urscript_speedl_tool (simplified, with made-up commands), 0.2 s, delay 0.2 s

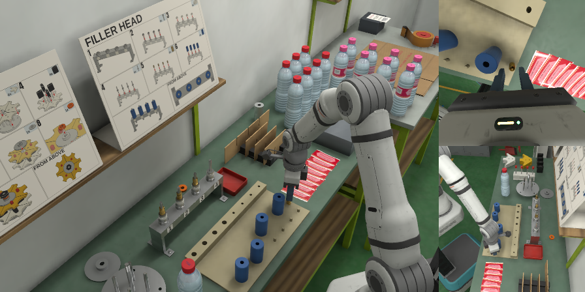R 220 1026 1022, 0 100 0, 20 0 98, 30. Base. Camera 1084, -1 63 78, 100 1 0

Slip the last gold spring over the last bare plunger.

speedl(in_tool([0.000, 0.003, 0.065, 0.00, 0.00, 0.00]), a=5)
rq_move(184)
set_base([0.000, 0.000, 0.00])
